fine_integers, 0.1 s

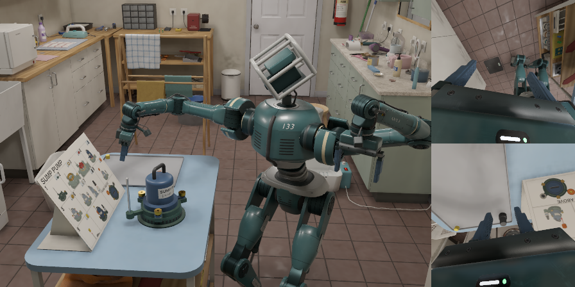R 390 -567 137, 14 -19 -97, 81 59 0, 48. L 331 402 319, 0 0 -100, 0 -100 0, 110. Base. Camera 1560 784 924, -74 -55 -39, -59 80 0
38996,-56698,13713,13221,26109,-1506,4758,33115,40220,31869,31390,-5,-66,11000,0,0,0

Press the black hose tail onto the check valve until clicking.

40856,-61456,12275,13115,25937,-1658,4758,33109,40244,31854,31397,-5,-71,11000,-2,0,0
